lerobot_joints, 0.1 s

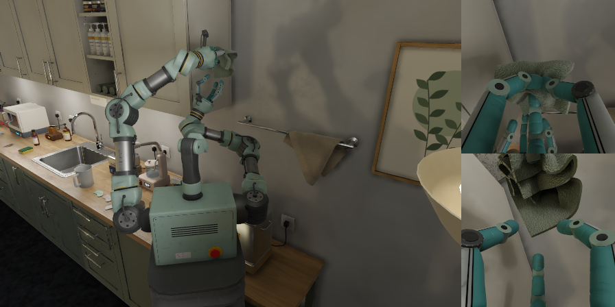R joints 101 11 -69 100 78 131 -43, 497 -126 982, 37 -52 77, 5 -81 -58, 57, tips 0 -37 147, 31 18 147, -32 19 147. L joints 151 6 -78 68 -117 65 -36, 437 -140 1104, 80 -61 2, -58 -75 33, 5, tips 0 9 144, 8 3 141, -8 -10 144. Torso joints 511. Camera -876 -7 1241, 91 -12 -40, -14 -99 -1
{"right_j1.pos": 101.5, "right_j2.pos": 11.4, "right_j3.pos": -68.8, "right_j4.pos": 100.4, "right_j5.pos": 78.0, "right_j6.pos": 131.1, "right_j7.pos": -43.0, "right_grip.pos": 40, "right_thumb_x.pos": 0.0, "right_thumb_y.pos": -36.8, "right_thumb_z.pos": 146.5, "right_index_x.pos": 31.4, "right_index_y.pos": 18.2, "right_index_z.pos": 146.9, "right_middle_x.pos": -32.1, "right_middle_y.pos": 18.6, "right_middle_z.pos": 146.6, "left_j1.pos": 151.0, "left_j2.pos": 6.3, "left_j3.pos": -77.5, "left_j4.pos": 68.0, "left_j5.pos": -116.6, "left_j6.pos": 64.6, "left_j7.pos": -35.8, "left_grip.pos": 3, "left_thumb_x.pos": 0.0, "left_thumb_y.pos": 9.0, "left_thumb_z.pos": 143.8, "left_index_x.pos": 8.1, "left_index_y.pos": 3.1, "left_index_z.pos": 141.4, "left_middle_x.pos": -8.0, "left_middle_y.pos": -10.3, "left_middle_z.pos": 144.1, "t1.pos": 510.8}

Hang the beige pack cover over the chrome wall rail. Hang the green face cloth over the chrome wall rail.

{"right_j1.pos": 105.0, "right_j2.pos": 13.4, "right_j3.pos": -69.4, "right_j4.pos": 98.7, "right_j5.pos": 83.9, "right_j6.pos": 128.2, "right_j7.pos": -42.0, "right_grip.pos": 41, "right_thumb_x.pos": 0.0, "right_thumb_y.pos": -36.6, "right_thumb_z.pos": 146.7, "right_index_x.pos": 31.7, "right_index_y.pos": 18.5, "right_index_z.pos": 147.0, "right_middle_x.pos": -32.4, "right_middle_y.pos": 18.9, "right_middle_z.pos": 146.7, "left_j1.pos": 151.0, "left_j2.pos": 6.2, "left_j3.pos": -77.5, "left_j4.pos": 68.0, "left_j5.pos": -116.6, "left_j6.pos": 64.6, "left_j7.pos": -35.7, "left_grip.pos": 8, "left_thumb_x.pos": 0.0, "left_thumb_y.pos": -8.1, "left_thumb_z.pos": 132.6, "left_index_x.pos": -14.8, "left_index_y.pos": 8.0, "left_index_z.pos": 126.4, "left_middle_x.pos": 14.3, "left_middle_y.pos": 8.2, "left_middle_z.pos": 125.5, "t1.pos": 510.8}
